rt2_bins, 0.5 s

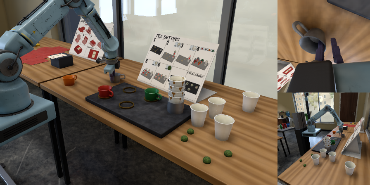R 635 -48 20, 12 4 -99, -94 -33 -13, 18. Base. Camera -364 -899 505, 76 51 -41, 56 -83 -1

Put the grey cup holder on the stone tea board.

0 128 128 137 128 128 128 255 128 128 128
